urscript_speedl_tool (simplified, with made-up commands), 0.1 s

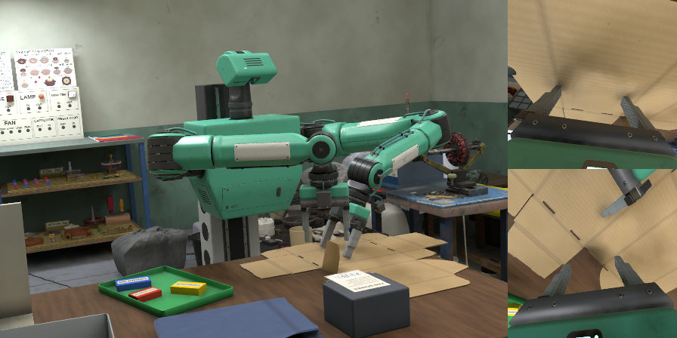R 146 387 1529, 1 100 0, 99 -1 -14, 80. L 180 454 1661, -43 88 -18, 39 0 -92, 110. Base. Camera 472, -1 14 99, 100 6 0

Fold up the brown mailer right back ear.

right: speedl(in_tool([-0.019, -0.013, -0.003, 0.07, 0.04, 1.30]), a=5)
right: rq_move(0)
left: speedl(in_tool([0.000, 0.000, 0.000, 0.00, 0.00, 0.00]), a=5)
left: rq_move(0)
set_base([0.000, 0.000, 0.00])
